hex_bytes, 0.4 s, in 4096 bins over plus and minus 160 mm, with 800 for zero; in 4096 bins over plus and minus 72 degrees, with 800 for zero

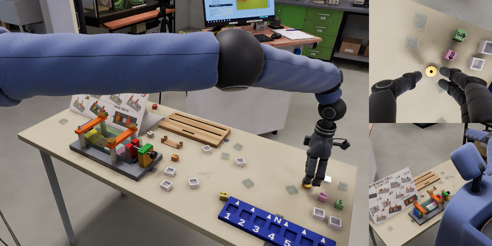R 452 670 737, -1 100 -2, -28 -2 -96, 37, tips 0 -31 176, 15 29 178, -15 29 178. Base. Camera 727, 1 53 85, 100 -2 0

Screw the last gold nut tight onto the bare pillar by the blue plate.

80C7ED9A4800800800C11800800800800800800800800800800800800
